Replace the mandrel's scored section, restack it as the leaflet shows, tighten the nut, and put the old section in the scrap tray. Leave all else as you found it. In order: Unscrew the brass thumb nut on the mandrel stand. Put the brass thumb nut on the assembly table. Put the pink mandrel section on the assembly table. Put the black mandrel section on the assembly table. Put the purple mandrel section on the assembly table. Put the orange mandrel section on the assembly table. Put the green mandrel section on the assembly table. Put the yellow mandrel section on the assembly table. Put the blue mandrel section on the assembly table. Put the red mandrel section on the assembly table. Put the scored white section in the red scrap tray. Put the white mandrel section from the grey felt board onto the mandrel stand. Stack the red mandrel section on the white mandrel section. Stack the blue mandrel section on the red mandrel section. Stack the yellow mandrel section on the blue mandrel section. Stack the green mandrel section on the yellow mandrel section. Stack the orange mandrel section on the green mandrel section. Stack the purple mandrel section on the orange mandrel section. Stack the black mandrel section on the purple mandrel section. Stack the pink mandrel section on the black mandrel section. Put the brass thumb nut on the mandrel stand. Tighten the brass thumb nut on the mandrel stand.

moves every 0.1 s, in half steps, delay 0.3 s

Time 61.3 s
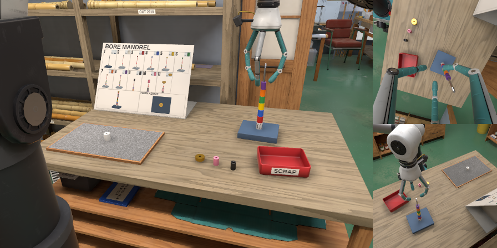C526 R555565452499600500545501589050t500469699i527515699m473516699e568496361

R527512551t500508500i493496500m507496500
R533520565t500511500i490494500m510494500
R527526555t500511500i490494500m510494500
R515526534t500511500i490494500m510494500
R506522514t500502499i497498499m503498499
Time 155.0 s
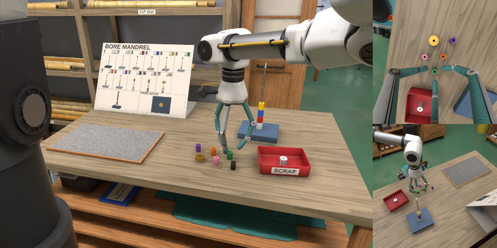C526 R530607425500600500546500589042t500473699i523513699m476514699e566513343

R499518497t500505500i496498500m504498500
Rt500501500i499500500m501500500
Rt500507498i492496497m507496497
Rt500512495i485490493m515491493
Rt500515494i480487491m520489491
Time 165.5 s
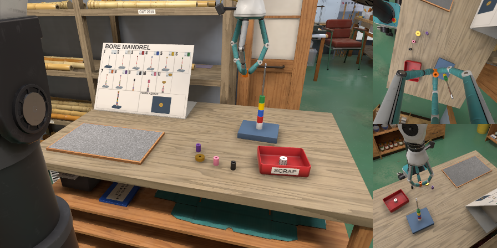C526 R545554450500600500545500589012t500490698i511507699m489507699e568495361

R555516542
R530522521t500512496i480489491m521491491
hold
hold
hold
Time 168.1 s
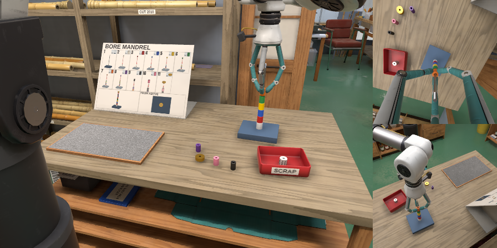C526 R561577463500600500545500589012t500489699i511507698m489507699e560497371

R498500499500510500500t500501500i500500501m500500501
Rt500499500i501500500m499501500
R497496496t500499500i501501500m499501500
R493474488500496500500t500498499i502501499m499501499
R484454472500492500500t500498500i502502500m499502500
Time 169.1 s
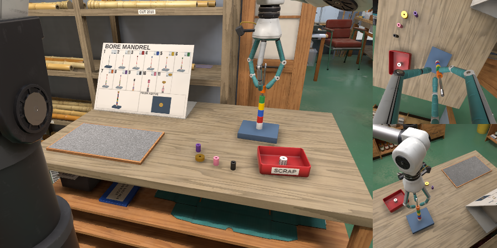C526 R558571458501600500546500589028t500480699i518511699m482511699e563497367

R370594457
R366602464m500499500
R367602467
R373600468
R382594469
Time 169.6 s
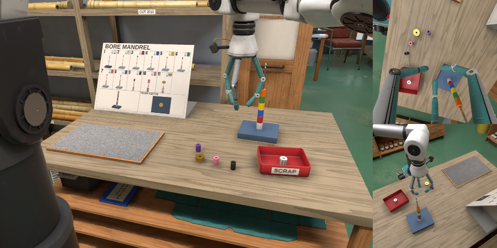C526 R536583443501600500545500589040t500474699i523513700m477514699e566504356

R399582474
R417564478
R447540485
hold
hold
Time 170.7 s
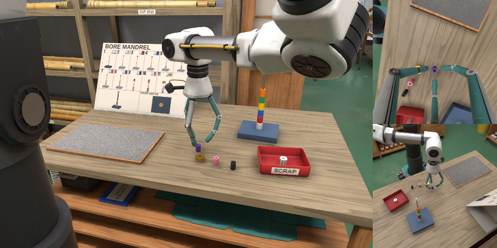C526 R507607436500600500546500589040t500474699i523513700m477513699e550520357

R499518497t500506498i494496498m507496498
Rt500501500i498499500m501499500
Rt500505499i493496498m507496498
Rt500512497i485492495m514492495
Rt500517494i478487491m521488491
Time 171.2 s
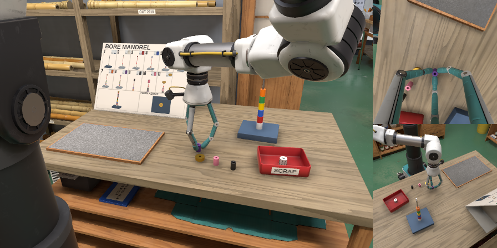C526 R507612436500600500545500589014t500487699i512507700m488507700e549521356

Ri478487490m521489491
R498494499i479487490m520490491
R498484499i480487491
R500454500
R507420503
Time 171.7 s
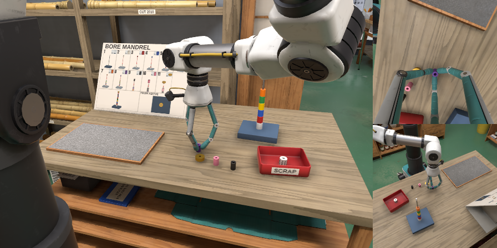C526 R507612436500600500545500589011t500489699i511506699m489505699e549522356

R528386516
R551366527
R575358538e552434521
R587358544i479487490m520491492
R593360547
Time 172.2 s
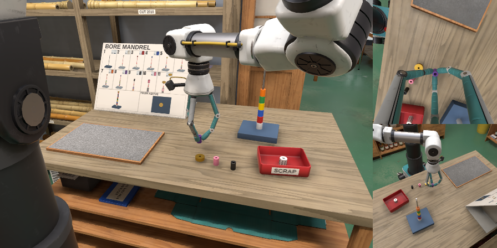C526 R509602437500600500546500589011t500489699i511506699m490505699e552519357

R595362546
R595362546
R596362549
R596366549
R600376551
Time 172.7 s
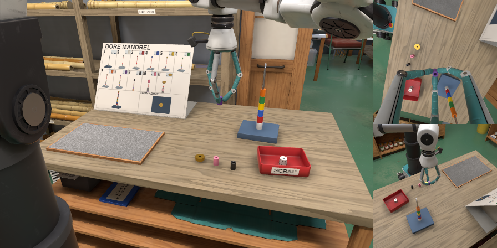C526 R526574446500600500545500589011t500489699i511506699m490506699e562505361

R605406553
R608442552
R590484544
R567514532
R537520516
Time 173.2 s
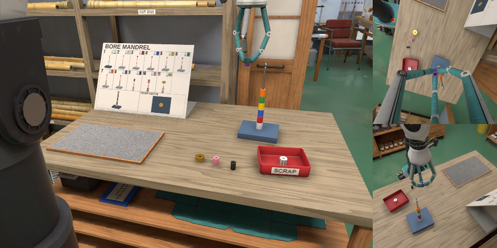C526 R547548457500600500545500589011t500489699i511506699m490506699e566492368

R517512506
hold
hold
hold
Ri478488490m520492492
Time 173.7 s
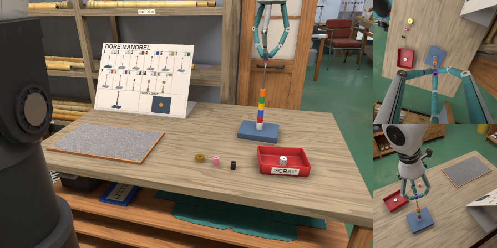C526 R561548463500600499545501589011t500489699i511506699m490506699e564488372

hold
R495496497
hold
hold
hold
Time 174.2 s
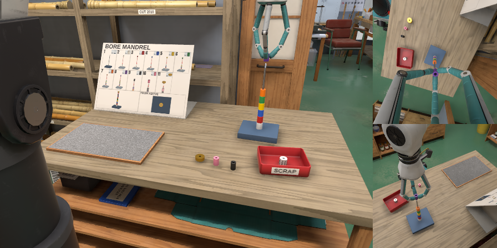C526 R561548463500600500545500589011t500489699i511506700m490506699e564488372

hold
R495500496
R495502496
R496506494
R497508496
R497512496e503498499
R497518496
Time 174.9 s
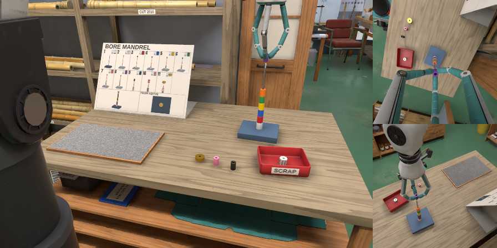C526 R561549463500600500545500589011t500489699i511506700m490507699e564489372

R497538496
R496560498
R496582498
R496590498
R496578500t501514495i477488489m520491492
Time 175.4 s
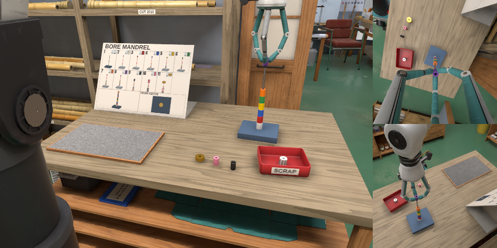C526 R561552463500600500546500589011t500490699i511506700m490507699e565489371

R496556498
R496530500
hold
R496502498
hold
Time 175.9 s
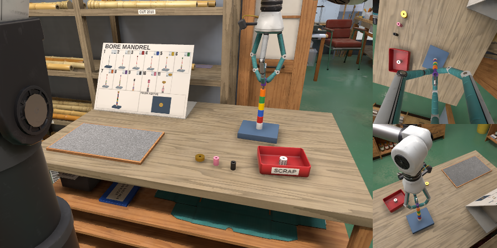C526 R561569463500600499546500589011t500489699i510506699m490506699e562495371

hold
R496498498500504500500t501510496i483490493m515493494
R496498498500508500500t500503499i494497498m505498498
R496498498500508500500t500499500i501500500m499500500
R495494497t500499500i501501500m499501500
R492474489500498500500t500498500i502501500m499501500
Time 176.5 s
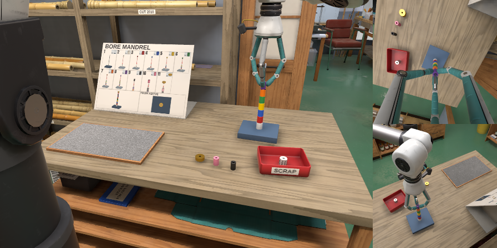C526 R561571463500600500546500589011t500489699i511507699m490506699e561496370

R484454472500492500500t500498500i502501500m499501500
R468450438t500494500i505502500m497502500
R450468405t500489500i509505500m492505499e555502422
R439512384500498500500t500490501i508504500
R435554382m495503500
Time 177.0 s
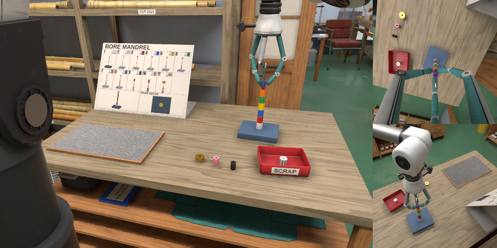C526 R560568462500600500547500588018t500486699i513508699m485509700e563496369

R434592388
R435612395t500499500
R436620398
R438622399
R440618400
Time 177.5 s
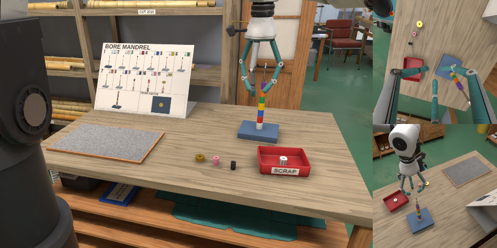C526 R549572441501600501545499589039t500475700i522513700m477513699e572499352

R442610405
R448590415
R454570429
R469542454
R483520476
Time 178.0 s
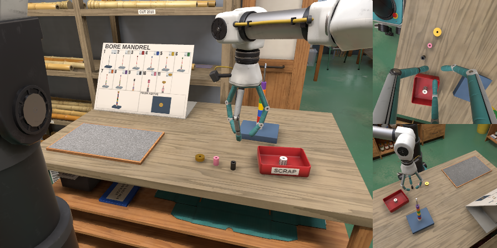C526 R537597420500600500545500589039t500474700i522513700m477513699e572508337

hold
hold
hold
hold
hold
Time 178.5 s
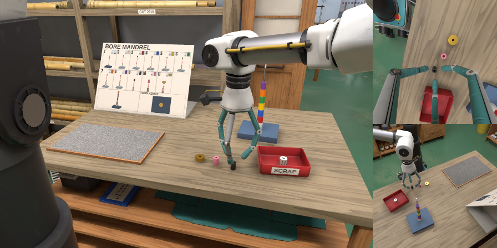C526 R531607411500600500545500589039t500474700i522513700m477513699e571512332

hold
R500498500
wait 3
R497512496t500503500i498498500m502498500
R495524496t500509500i493496500m507496500
R495532496t500512500i490494500m510494500e495506502
R497528496t500511500i489494500m510494500
R499518497t500506500i495497500m504497500
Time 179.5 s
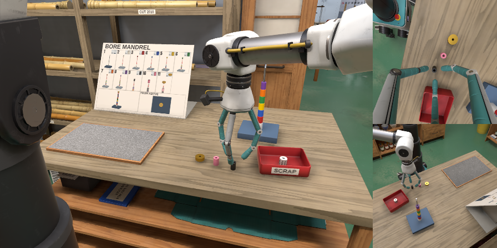C526 R531607411500600500545500589039t500474700i522513700m477513699e571512332

Rt500501500i499500500
Rt500506498i492495497m508496497
Rt500512495i484491493m516491493
Rt500516493i479488490m521489491
Ri480488491m519489492
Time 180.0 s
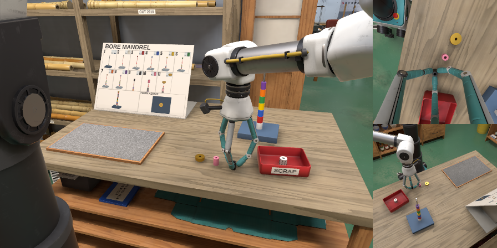C526 R531612411500600500545500589014t500488700i512507700m488507700e570513332

R498492499t500514495
R498482499i481487491m520490492
R499452502
R503420508
R515388529
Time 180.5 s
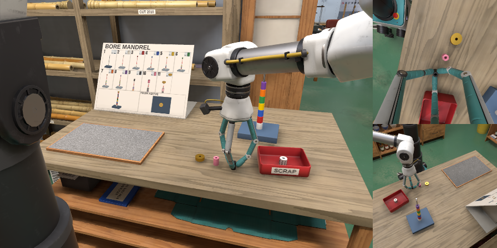C526 R531613411500600500545500589010t500490698i510507699m489505699e570513332

R528368552
R542360574
R548358585
R549360591
R550360593
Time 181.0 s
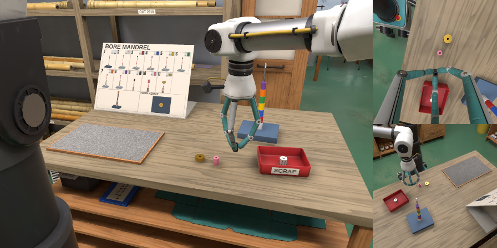C526 R533597415500600501545499589010t500490698i511506699m490506699e574508334

R550360593
R550362593e492450576
R555366593
R556376596t500513495i479489490m518490492
R558406601
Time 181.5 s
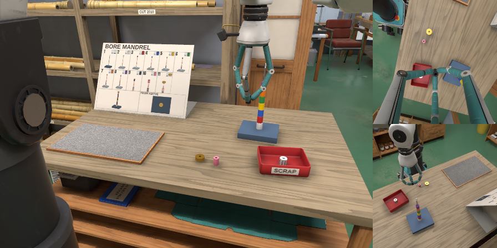C526 R544568434500600500545500589010t500490698i511506699m491506699e575499347

R557442603
R549486588
R536514564
R521522535
hold
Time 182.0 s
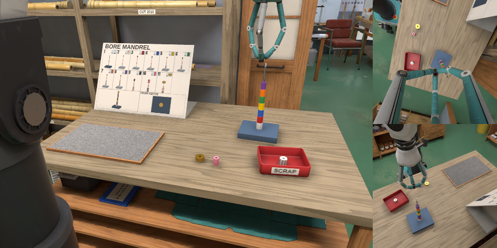C526 R555547452500600500545500589010t500490698i511506699m491506699e569489365

hold
hold
hold
hold
Ri478489490
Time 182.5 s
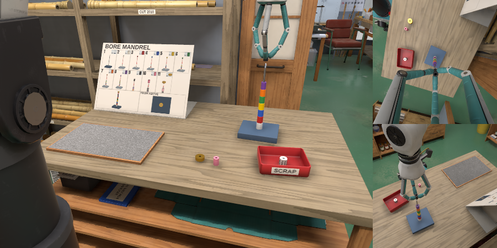C526 R561548463500600500545500589010t500490698i511506699m491506699e564488372

R496496498
R495496497
hold
hold
hold
hold
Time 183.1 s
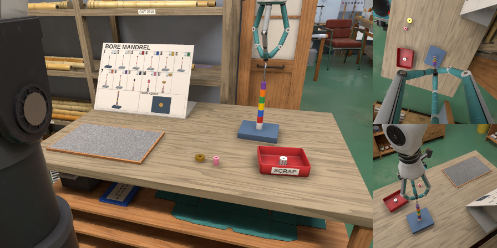C526 R561548463500600500545500589010t500490698i511506699m491506699e565488372

R497500496t501512496m519491492
R498502495
R498506495
R498508495
R497512496
R497520496
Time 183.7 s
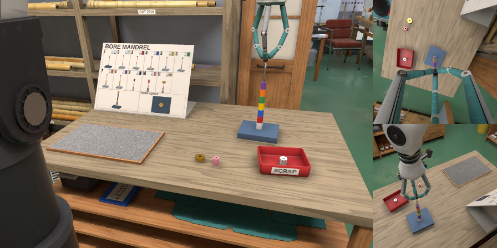C526 R561549463500600500545500589010t500490698i511506699m491506699e565488371

R497544496
R496568498
R496574498
R496562498
R496538498
